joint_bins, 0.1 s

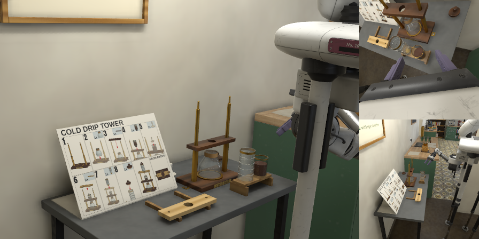R joints 105 64 -67 116 -74 89 -30, 600 -234 221, 44 54 -72, 67 -73 -14, 80. Torso joints 633. Base. Camera -624 1026 679, 81 -53 -24, -53 -84 5

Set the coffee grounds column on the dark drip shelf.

130 121 124 126 127 130 109 186 128 128 128 128
